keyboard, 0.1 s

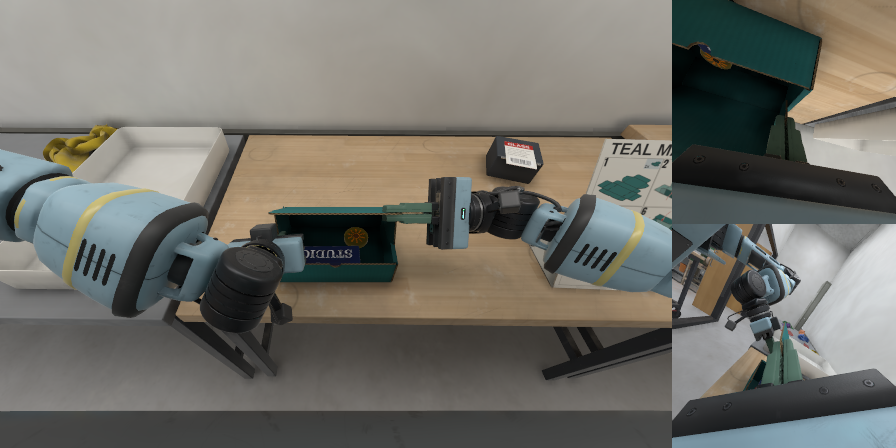R 86 300 274, -98 -13 -12, 1 -72 70, 2. L -106 395 297, -1 61 79, -100 6 -6, 2. Base. Head 0 50. Camera 1317, 0 77 64, 100 0 0

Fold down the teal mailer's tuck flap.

L> a1 w3 z22
